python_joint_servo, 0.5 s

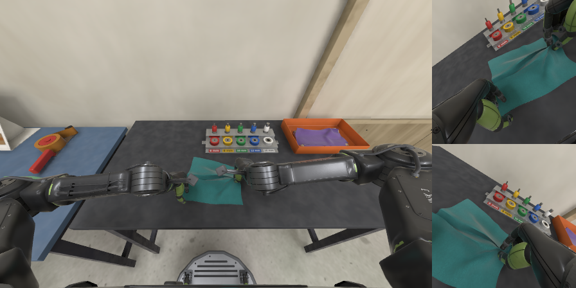R joints 78 40 -99 132 -147 82 -76, 398 -78 896, 0 15 -99, 100 -5 0, 0, tips 15 40 123, 16 56 124, 7 45 62, -10 43 56, -22 42 51. L joints 60 51 -81 137 43 -82 85, 338 114 880, -22 -14 -96, -97 7 22, 17, tips 15 -25 124, 15 -69 126, 6 -44 74, -10 -41 66, -22 -39 59. Torso joints 426. Base. Head 0 46. Camera 103 0 1396, 69 0 -72, 0 -100 0
right.servo_j([1.359, 0.696, -1.736, 2.299, -2.559, 1.431, -1.321])
right.gripper.move(0.000)
right.move_thumb(0.015, 0.040, 0.123)
right.move_index(0.016, 0.056, 0.124)
right.move_middle(0.007, 0.045, 0.062)
right.move_ring(-0.010, 0.043, 0.056)
right.move_little(-0.022, 0.042, 0.051)
left.servo_j([1.056, 0.886, -1.421, 2.389, 0.759, -1.431, 1.482])
left.gripper.move(0.017)
left.move_thumb(0.015, -0.025, 0.124)
left.move_index(0.015, -0.069, 0.126)
left.move_middle(0.006, -0.044, 0.074)
left.move_ring(-0.010, -0.041, 0.066)
left.move_little(-0.022, -0.039, 0.059)
torso.move(0.426)
base.move(0.000, 0.000, 0.000)
head.move(-0.001, 0.801)

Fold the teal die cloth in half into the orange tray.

right.move_thumb(0.016, 0.046, 0.121)
right.move_index(0.017, 0.051, 0.123)
right.move_middle(0.007, 0.045, 0.063)
right.move_ring(-0.010, 0.042, 0.056)
right.move_little(-0.021, 0.042, 0.051)
left.servo_j([1.028, 0.882, -1.437, 2.373, 0.720, -1.411, 1.480])
left.move_index(0.015, -0.069, 0.125)
left.move_middle(0.006, -0.043, 0.074)
left.move_ring(-0.010, -0.040, 0.065)
left.move_little(-0.021, -0.039, 0.059)
